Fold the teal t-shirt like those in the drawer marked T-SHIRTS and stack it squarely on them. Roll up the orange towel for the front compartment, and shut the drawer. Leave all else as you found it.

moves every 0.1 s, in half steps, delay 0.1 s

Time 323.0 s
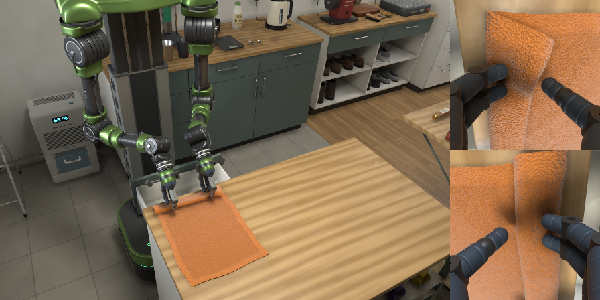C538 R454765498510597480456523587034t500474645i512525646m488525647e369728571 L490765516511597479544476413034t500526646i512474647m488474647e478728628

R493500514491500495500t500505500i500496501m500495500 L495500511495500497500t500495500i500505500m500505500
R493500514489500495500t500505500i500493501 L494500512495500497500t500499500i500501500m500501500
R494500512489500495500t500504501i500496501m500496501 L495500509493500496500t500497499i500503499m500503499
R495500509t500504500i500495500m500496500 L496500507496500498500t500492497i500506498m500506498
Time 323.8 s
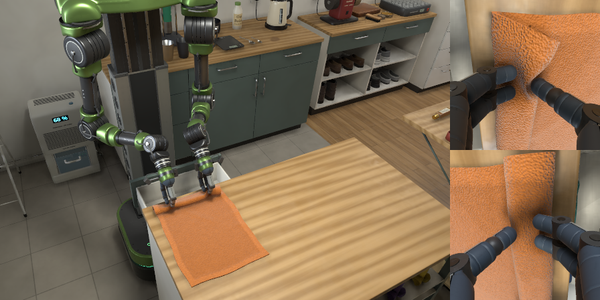C538 R453765500511597478456525586016t500483645i512516647m488516646e366727572 L489765518510597480544477413013t500514643i512484645m488484645e478727630

R501500498545500523500 L501502498539500520500i500502500m500502500
R501500498545500523500 L501502498539500520500t500497500i500503500m500503500
R501500498545500523500m500498500 L500500500539500520500
R501500498545500523500t500499501m500500501 L500500500539500520500i500502500
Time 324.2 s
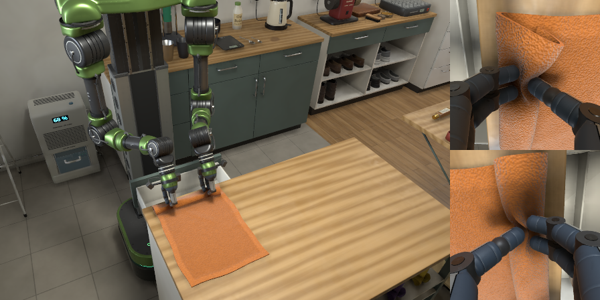C538 R453766500499600502455497589002t500491643i512510645m488511645e378729565 L489766518499600502545502411008t500511643i512486645m488486645e478729617

R501500498545500523500t500497502i500501501m500501501 L500500500541500521500
R501500498543500522500 L501500498537500519500t500501501i500500501m500500501
R499500502t500496501i500503501m500502500 L500498500525500513500t500503502i500498501m500498501
R498498504512500506500t500494501i500505501m500504501 L498498504511500505500t500507502i500495501m500495501
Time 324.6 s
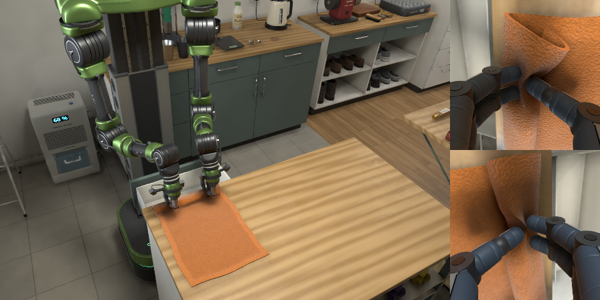C538 R453766500486595527457469585004t500490644i512510646m488512645e390728555 L489766518487596524543527414006t500510643i512488645m488488645e479728603

R496498507498500499500t500490501i500509501m500508501 L496496507500500500500t500511502i500491501m500491501
R495496509493500496500t500493501i500506501m500505501 L495496509495500497500t500507501i500495501m500495501
R495498511491500495500t500490501i500508500m500507501 L495498509493500496500t500509501i500492501m500492501
R495498509491500495500t500494500i500504500m500504500 L495500509493500496500t500504500i500496500m500496500
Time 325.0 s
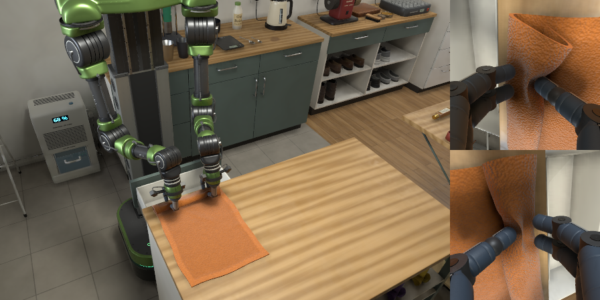C538 R452766501484594531458465584019t500481645i512517647m488517646e391727554 L489766519485595528543531415022t500520645i512481646m488481646e479728601

R495500509491500495500t500491500i500506500m500506500 L495498511493500496500t500507500i500493500m500493500
R494498512491500495500t500496500 L494498512493500496500
R490498520493500496500t500499500 L491498518495500497500
R486498527493500496500m500502500 L487500525495500497500
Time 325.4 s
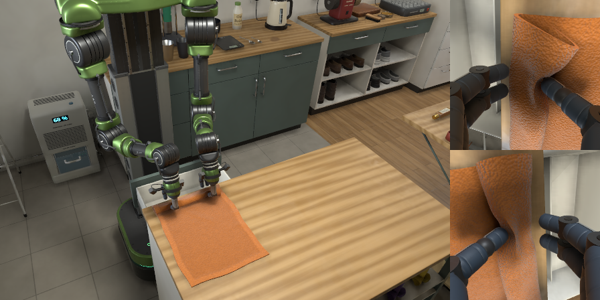C538 R452766502486595527457470585033t500473645i512523647m488523647e388728557 L488766520487596524543527414035t500526645i512475647m488475647e479728605

R484500532 L484500532495500497500
R482502536493500496500 L481500537493500496500
R481502537489500495500 L481500537489500495500
R481502537484500492500i500501500m500501500 L481502537486500493500t500501500i500499500m500499500
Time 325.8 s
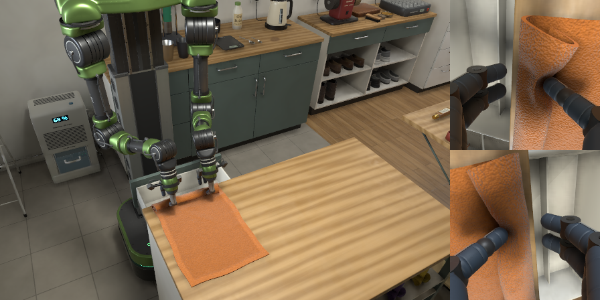C538 R450766507488597523457474586034t500474645i512525647m488525647e383728561 L486766524489597521544524413038t500528645i512473647m488473647e478729612

R481502537482500491500 L481504537482500491500
R482504536480500490500t500499500i500501500 L482504536482500491500
R485506530480500490500 L485504530482500491500
R487506525479500489500t500498500i500502500m500501500 L488506523480500490500t500501500i500499500m500499500
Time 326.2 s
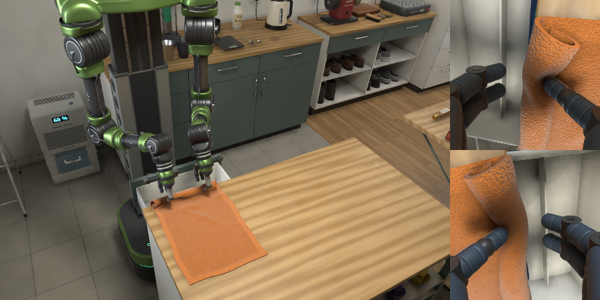C538 R447766512493599514456485588035t500473645i512525647m488526647e374728568 L483767530494599512545513412039t500529646i512473647m488473647e478728623

R491506518473500486500 L492506516475500487500
R494508512466500483500t500498500i500502500m500502500 L494508512468500484500t500502500i500498500m500498500
R495508511463500481500 L495508511464500482500
R494510508461500480500t500498500i500502500m500502500 L497510510463500481500t500502500i500498500m500498500
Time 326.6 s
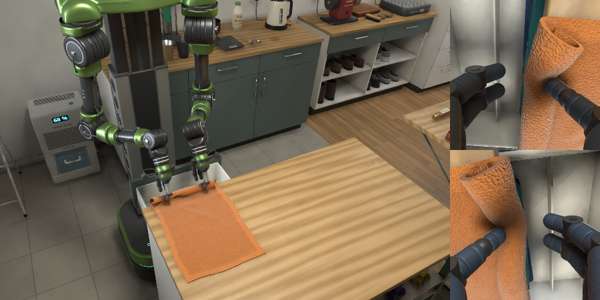C538 R445768515500600499455501589038t500471645i512527647m488527647e363727573 L481768533501600499545498411041t500530646i512472647m488472647e479726634

R496512507459500479500 L498510508463500481500
R497514505459500479500t500498500i500502500m500502500 L497512505462500483500i500498500m500498500
R497514505459498479500 L497514505462500483500t500501500
R497514505463498481500 L497514505464502482500
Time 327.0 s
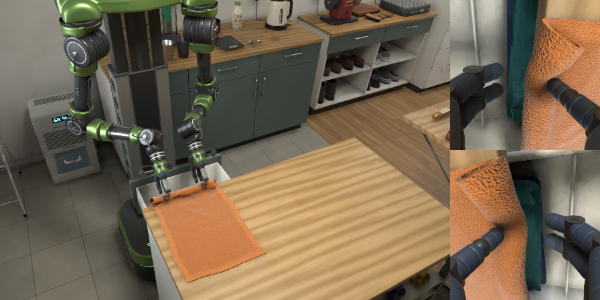C538 R445769516512596476457527586042t500469645i512529647m488528647e350723575 L481769533512597477544474414045t500532646i512470647m488470647e484723646

R498510504473498486500 L495510504473502486500
hold
hold
R500500500498500499500
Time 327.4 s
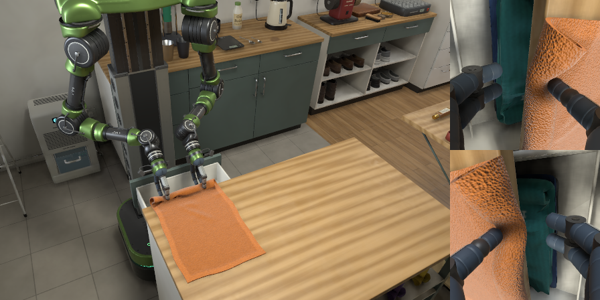C538 R445771516520589460459545580044t500468645i512530647m488529647e343721573 L481771534519590462541457419046t500532645i512469647m488469647e490720651

hold
R499500502t500501501 L500500500
hold
hold
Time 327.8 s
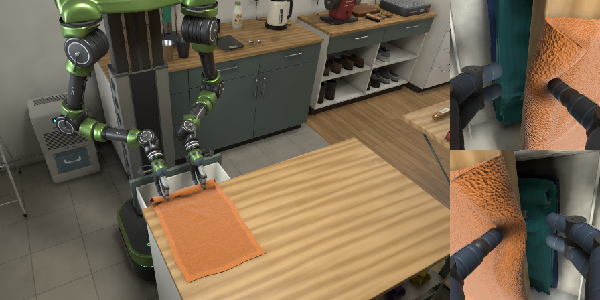C538 R445771516520589459460546579044t500468646i512530647m488529647e343721573 L481771534519590461540457420046t500532645i512469647m488469647e490720651

Rt500502500
hold
R500502500t500502499 L501500498
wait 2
R500500500
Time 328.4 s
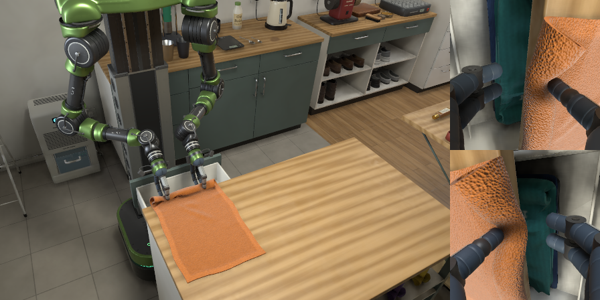C538 R445771516520589459460546579043t500469646i512530647m488529647e343721573 L481771533519590461540457420046t500532645i512469647m488469647e490721651

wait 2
R500502500491500495500 L500502500491500495500t500499500i500501500m500501500
R500506500484500492500t500502500i500499500m500499500 L501506498484500492500
R500510500479500489500 L503508499479500489500t500496499i500503499m500503499
R500508500477500488500 L501508498477500488500t500497500i500503500m500503500
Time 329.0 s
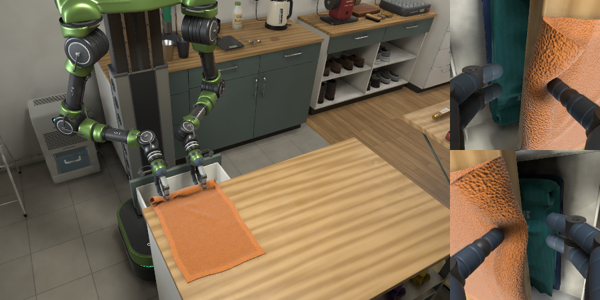C538 R445772516523586454461551577042t500470645i512529647m488529647e342720572 L481772533522587456539451422045t500532645i512469647m488469647e491720651

R501508498475500487500 L501506498475500487500t500497500
R501506498475500487500t500501500i500499500 L501504498475500487500i500502500m500502500
R502504496479500489500t500504499i500496499m500497499 L502502496480500490500t500498500
R502502496482500491500t500503500i500496500m500496500 L501500494484500492500t500495499i500504499m500504499
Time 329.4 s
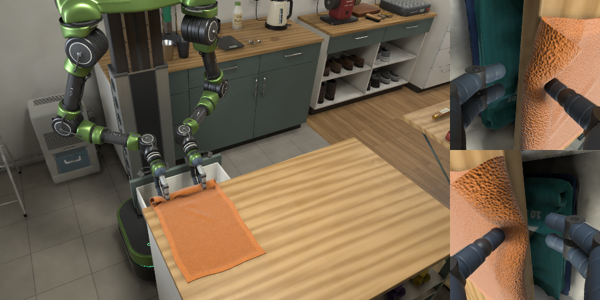C538 R445773515528577443465564569041t500471645i512528647m488529647e340720569 L482773532528579445535438430039t500529645i512472647m488472646e494719652

R503500495486500493500t500502500i500498500m500498500 L501498494488500494500t500499500i500501500m500501500
R505498496488500494500t500505499i500496499m500496499 L503498495488500494500t500497500i500503500m500503500
R505498496488498494500t500504500i500496500m500495500 L503498495488500496500
R503496495488500494500t500504500i500495500 L502496496489500495500t500496500i500504500m500504500
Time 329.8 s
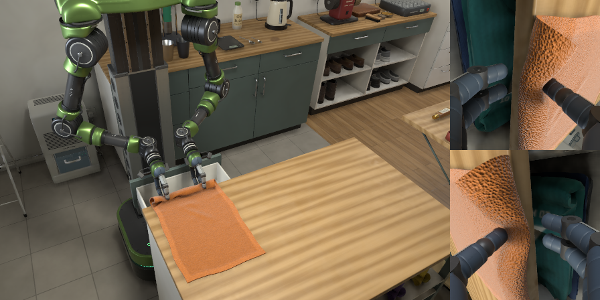C538 R446772514532571437468571563033t500474645i512524646m488525646e340720567 L482772531531573439533432435034t500526645i512475646m488475646e496719651

R502496496493500496500t500503501i500496501m500496501 L502496496t500496500i500504500m500504500
R502494496t500504500i500495500m500496500 L502494496498500499500t500496500i500504500m500504500
R502492496502500501500t500504500i500496500m500495500 L502492496502500501500t500496500i500504500m500504500
R502492496504500502500t500505500i500494500m500495500 L501492498504500502500t500496500i500504500m500504500
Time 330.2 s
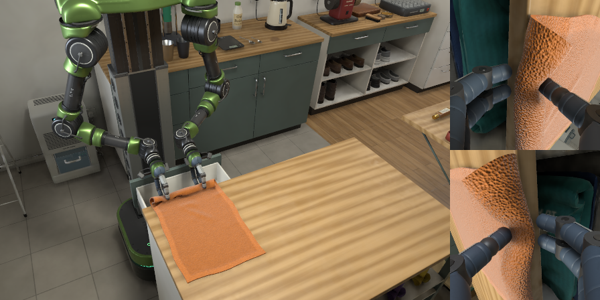C538 R446772513533567434469574560024t500478645i512519647m488520647e341720567 L483772530532571437532429437025t500521645i512479646m488479646e496720651

R502492496505500503500t500505500i500496500m500495500 L500492500505500503500t500496500i500504500m500504500
R501494498505500503500t500502500i500499500m500499500 L500494500t500496500i500504500m500504500
Rt500504499i500497499m500497499 Lt500501500i500499500m500499500
Rt500507497i500494498m500494498 Lt500497499i500502499m500502499
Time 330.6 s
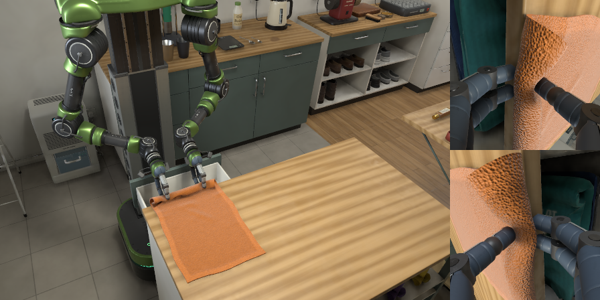C538 R446771513532570436468572562017t500482646i512516647m488516647e341720568 L483771530531572438533431435016t500517645i512483646m488483646e495719651

Rt500509497i500492498m500493498 Lt500494498i500505499m500505499
Ri500494498m500494498 Lt500491497i500507498m500507498
Ri500495499 Lm500505499
Rt500506498i500496499m500496499 Li500504499m500504499
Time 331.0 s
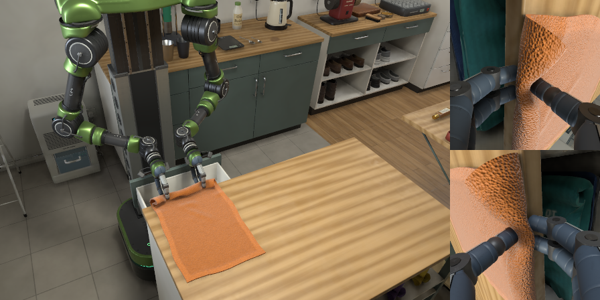C538 R447770513532570436468572562008t500486644i512511646m488511645e341720568 L483770530531573439533431435007t500512643i512487645m488487645e495719651

Lt500496499
hold
Rt500507498m500496499
Lt500495498i500503499
Ri500496499 Lm500503499
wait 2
R499494497512500506500 L501494498512500506500
R501490494525500513500 L504490497523500512500
R503484490536500518500 L504484493530500515500
R505482489538500517500t500507497i500495498m500495498 L504482493532500516500
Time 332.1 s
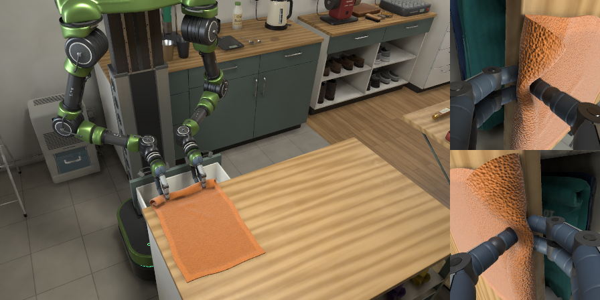C538 R446770513530574440466567566008t500486645i512510646m488511646e341720570 L483770530529577443535436432006t500511644i512488645m488488645e494720651

R507480490540500518500 L503482490534500517500
R508482488539500520500 L505482491534500517500
R508482488539500520500 L505484489536502518500t500496499
R508482488539500520500 L505484489537502519500
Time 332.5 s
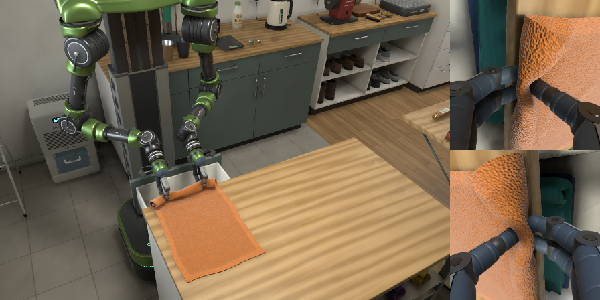C538 R447768511521589458461546579007t500487644i512511646m488511646e347722575 L483768529521589459541454421006t500511643i512488645m488488645e487722649

R508482488541498521500 L505484487541502521500
R509484487541498521500 L506482485541502521500i500504499
R510486485541498521500 L506484483541502521500t500496499m500504499
R510486485541500521500 L506486483541500521500
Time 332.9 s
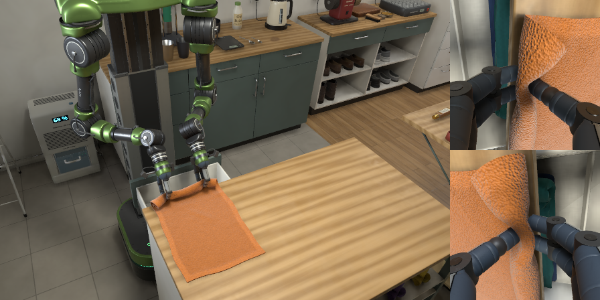C538 R448765509510597480456522587007t500488644i512511646m488512646e359726575 L484765527510597479544477413006t500510643i512487646m488488645e481725639

R508488484542500519500m500494498 L507488481541500521500
R509490482540500518500 L509492482541500521500
R509494482539500520500 L509494482539502520500i500506498
R509496482537500519500t500505499 L509496482538500517500
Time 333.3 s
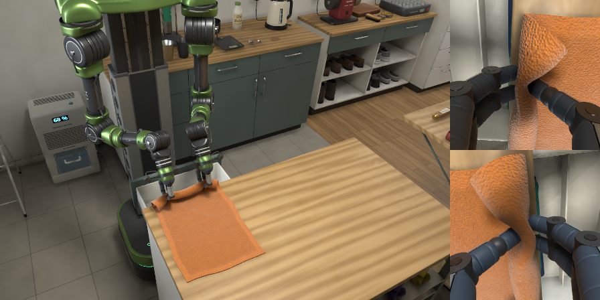C538 R449764507498600503455496589007t500488643i512511646m488512646e374728568 L485764525498600503545503411006t500510643i512487646m488487646e478728623

R510498480537500519500 L510498480537500516500
R510498480536500518500 L510498480536500518500t500496498m500505498
R511498479536500518500 L511498479536500518500
R511500479536500518500 L511498479536500518500
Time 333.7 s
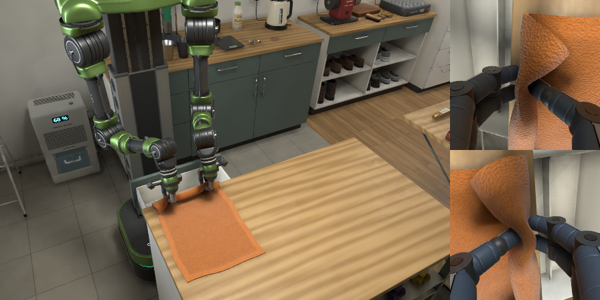C538 R451763504488596525457472586006t500488644i512511646m488512646e386728559 L487764522488596524543527414005t500510643i512487646m488487646e479728606

R511500479536500518500 L511500479536500518500t500496499
R511500479536500518500 L511500479536500518500
R511500479537500519500 L511502479537500519500
R511502479537500519500 L511502479537500519500
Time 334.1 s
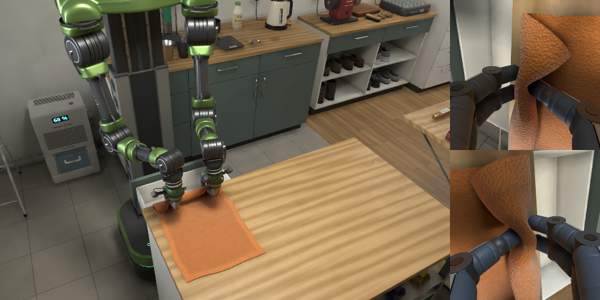C538 R453763501478587544461451578006t500488644i512511646m488512646e397725548 L489764519478587543539549422005t500510643i512487646m488487646e481726591

R511506479539500520500 L511506479539500520500
R511510479539500520500 L511508479539500520500
R511512479539500520500 L511512479539500520500
R508512480536500518500 L510512480536500518500
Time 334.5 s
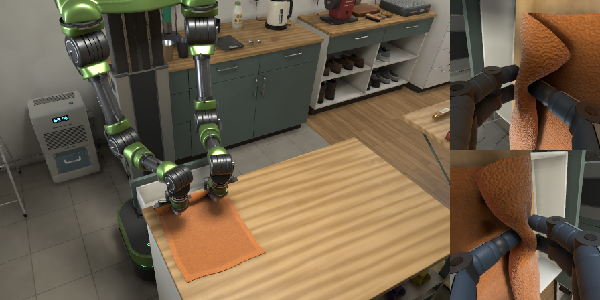C538 R455764497468572562468430564006t500489644i512511646m488512646e407720536 L490764515468572562532569435005t500509643i512487646m488487646e485720577

R505508487526500511500 L506508488525500513500
R503502495 L503502495
hold
hold
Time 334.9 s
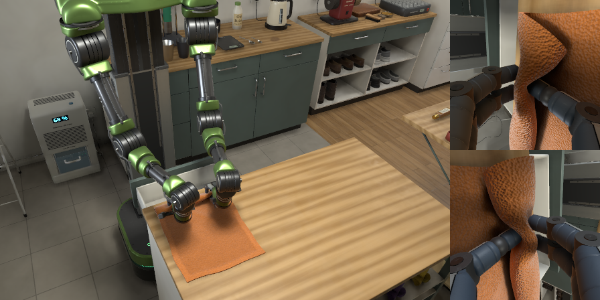C538 R456766495463557573474418551006t500489644i512511646m488512646e413714527 L492766512463558573526582448005t500509643i512487646m488487646e489714566

hold
hold
hold
R498498499489500495500 L500498500489500495500
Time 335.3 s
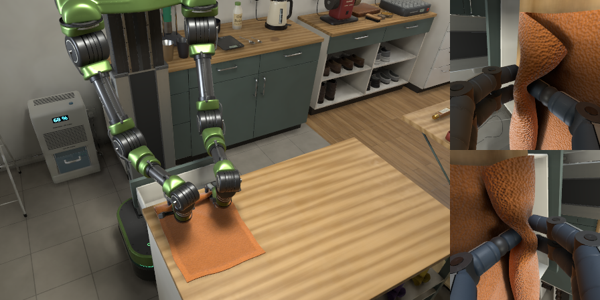C538 R456766495463557573474418551006t500489644i512511646m488512646e414714527 L491766513463558573526582448005t500509643i512487646m488487646e489714566

R498496499478500491500 L500496500479500489500
R499494502469500486500 L499494502470500485500
R499492502466500483500 L499492502466500483500
R500494500464500482500t500503499i500496498m500496498 L500494500464500482500t500499500i500504499m500503499
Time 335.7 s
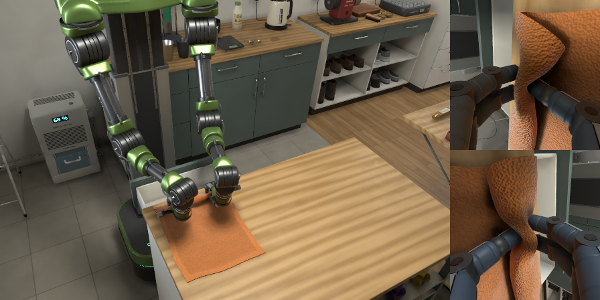C538 R456765494466566567471424559006t500488644i512511646m488512646e411717531 L492766512466566567529575441005t500510643i512487646m488487646e487717570

R501494498464500482500t500498501i500502500m500501500 L501494498464500482500t500504501i500499500m500499500
R501496498464500482500t500494501i500506500m500505500 L501496498464500482500t500508502i500496501m500496501
R501496498466500483500t500494501i500507500m500506500 L501496498466500483500t500508502i500495501m500495501
R501496498470500485500t500493501i500507501m500507501 L501496498470500485500t500509501i500494500m500494501
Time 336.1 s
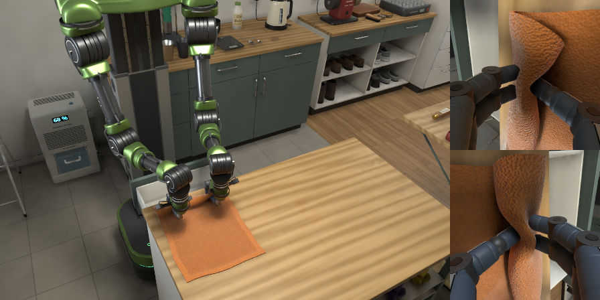C538 R456765493474581552463442573011t500486645i512513646m488513646e405722539 L492765511474582552536558427010t500514645i512486646m488486646e484722580

R501498498473500486500m500505500 L501496498473500486500t500505500i500496500
R502500496475500487500t500496500i500504500m500504500 L502498496475500487500t500503500i500496500m500496500
R502502496475500487500t500497500i500504500m500504500 L502502496475500487500t500503500i500496500m500496500
R502500496475500487500t500497500 L502502496477500488500
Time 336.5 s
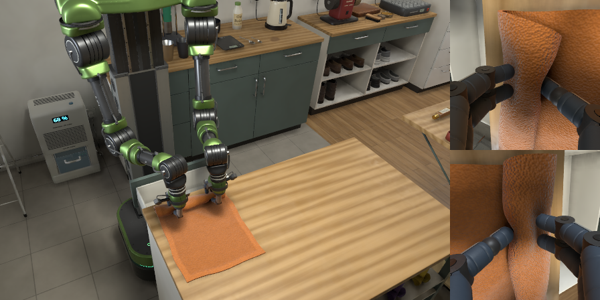C538 R457765493481591538459458581024t500479646i512520647m488520646e399724545 L493765510481591537541542419024t500521646i512481647m488481647e482724588

R502500496477500488500t500496500i500504500m500504500 L502502496477500488500t500503500i500497500m500496500
R503500495477500488500 L502500496477500488500t500503500i500497500
R503500495477500488500 L503500495477500488500i500497500m500497500
R504500493482500491500 L504500493482500491500
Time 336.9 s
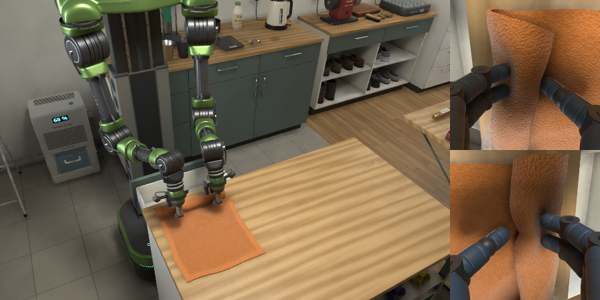C538 R457765491488596525457472586032t500475646i512524647m488524647e395726550 L493765509488596524543527414031t500525646i512477647m488477647e481726594

R505500491488500494500 L505498489486500493500
R506500488491500495500 L506498488491500495500
R507500486493500496500t500499500i500501500m500501500 L507498486493500496500t500501500
R508498484493500496500 L508498484493500496500
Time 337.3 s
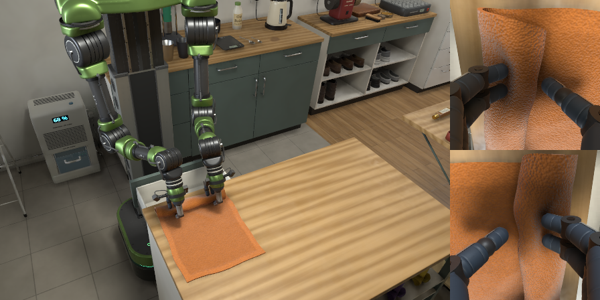C538 R458766489492598516456482588034t500474646i512525647m488525647e393727552 L494766507492598516544518412034t500526646i512475647m488475647e480727598

R509496482493500496500m500501500 L509498482493500496500i500499500m500499500
R509496482493500496500 L510496480493500496500
R509496482493500496500 L510496480493500496500
R507498486
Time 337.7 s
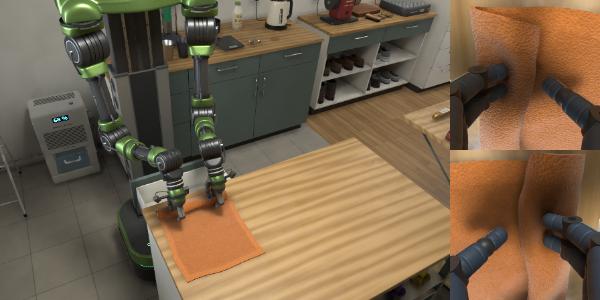C538 R460765486494599512455486588036t500473646i512526647m488526647e393727552 L496765504494599512545513411036t500527646i512474647m488474647e480727597

L503498495
hold
hold
hold
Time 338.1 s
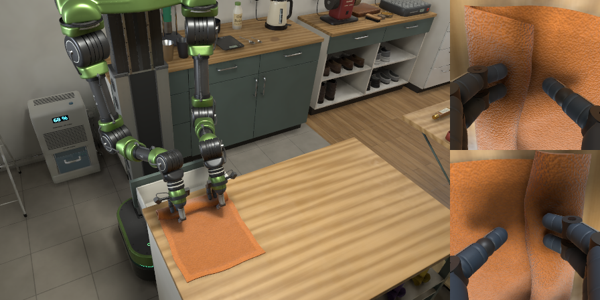C538 R461765484495599510455488589036t500473646i512526647m488526647e394727551 L497765502495599510545511411036t500527646i512474647m488474647e480727596

hold
R499498502
R499496502
L498498504
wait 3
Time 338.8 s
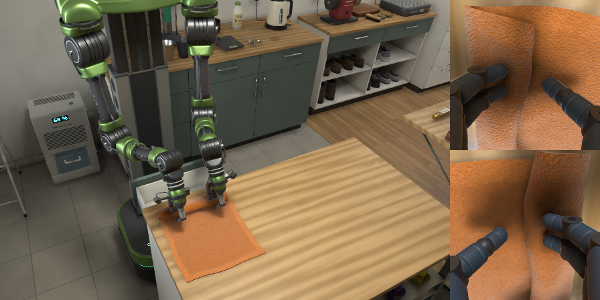C538 R461765484495599510455489589036t500473646i512526647m488526647e394727551 L497765502495599510545511411036t500527646i512474647m488474647e480727596

R503498495498500499500t500501500i500499500 L504500493498500499500t500498500i500501500m500501500
R506498488496500498500t500505498i500497499m500497499 L507498486496500498500t500497500i500503500m500503500
R507498481495500497500t500503500i500497500m500497500 L510498480495500497500t500496499i500503499m500503499
R508498480493500496500t500503500m500498500 L510496480493500496500t500497500i500503500m500504500
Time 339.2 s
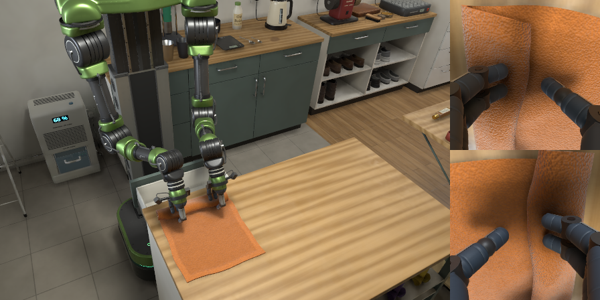C538 R462765483495599509455490589032t500476645i512524646m488525646e394726551 L497765501496600509545510411032t500525646i512475647m488475647e480727595

R508498484493500496500i500498501m500498501 L508496484493500496500t500497499m500502499
R506496488493500496500t500502500i500498500m500499500 L506496488493500496500t500494498i500504499m500504499
R504496493493500496500t500505499i500496499m500495499 L504494493493500496500t500499500i500501500m500501500
R502492496493500496500t500501500i500499500m500499500 L503492495493500496500t500498500i500502500m500502500
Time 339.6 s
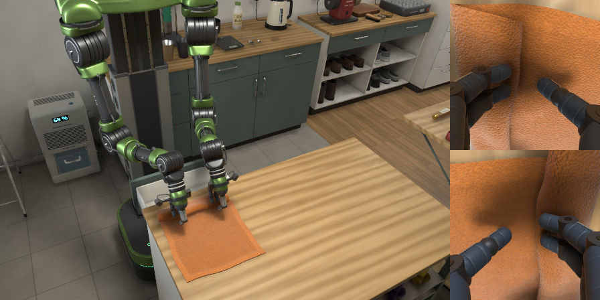C538 R463765480497600505455494589028t500478645i512522647m488523647e395726550 L499765498497600505545506411024t500520644i512478646m488479646e481726594

R500486500t500503499i500497499m500497499 L501484498t500501501i500502501m500501501
R499476502t500500501i500499500m500499500 L499476502496500498500t500499500i500502500m500501500
R499468502t500502500i500498500m500498500 L496470503t500501500
R498468504t500505498i500496499m500496499 L495470504m500501500
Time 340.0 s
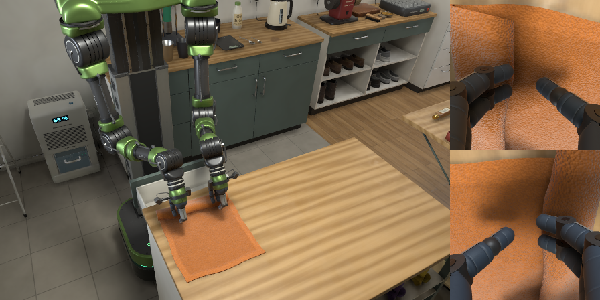C538 R463762479499600503455497589023t500480645i512520646m488520646e394726551 L499762497499600502545502411023t500520645i512480647m488480646e480726595

R494476512t500499500i500500501m500500501 L494478512
R488488523 L488486523
R480496539i500502501m500501501 L482494540
R473496553 L472496555
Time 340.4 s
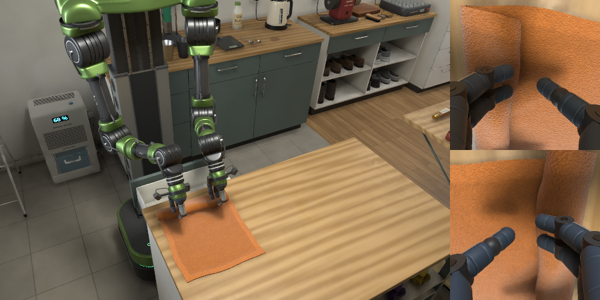C538 R462759481499600503455497589022t500480645i512519647m488520647e394727551 L498759499499600502545502411023t500521645i512480646m488481646e480727596

R464498571 L466500570
R463498577 L461500577
R470500559 L470500559
hold
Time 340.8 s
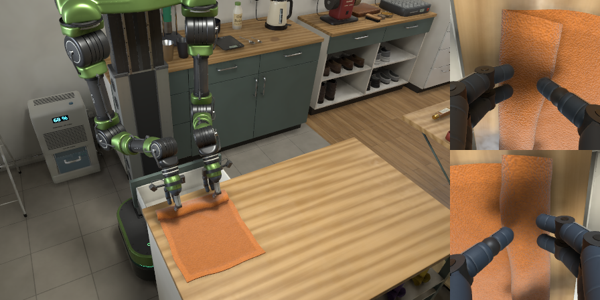C538 R457758492499600502455497589023t500480645i512520647m488519647e387728558 L493759510499600502545502411023t500521645i512480646m488481646e479728606

hold
R499500502 L499500502
hold
hold
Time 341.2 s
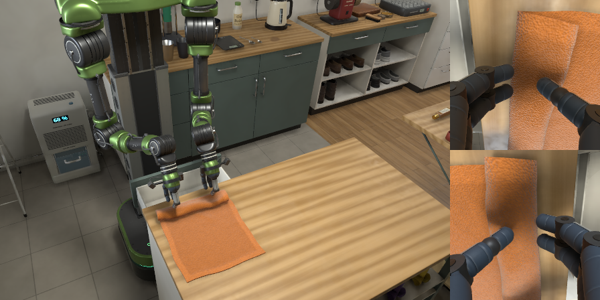C538 R456759495499600503455497589023t500480645i512520647m488519647e384728560 L491759513499600502545502411023t500521645i512480646m488481646e478728610

R495508511493500496500t500498501i500501500m500502500 L495508511493500496500t500501500i500498500m500498500
R492516516486500493500t500497501i500503500m500503500 L492516516488500494500t500503500i500497500m500497500
R490524520480500490500t500497500 L490524520482500491500m500497500
R491522518480500490500 L492522516480500490500
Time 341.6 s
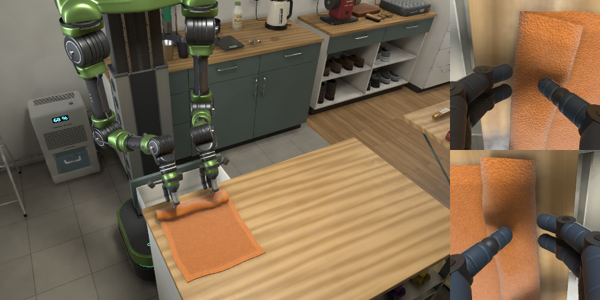C538 R455760496501600498455502589026t500478646i512521647m488521647e382729562 L491760514501600498545498411027t500523645i512479646m488479646e478729613

R494522512484500492500 L494522512482500491500
R495522509488500494500 L495522509487500495500
R497524505491500495500 L497524505490500497500
R497524505491500495500 L498522504491500495500
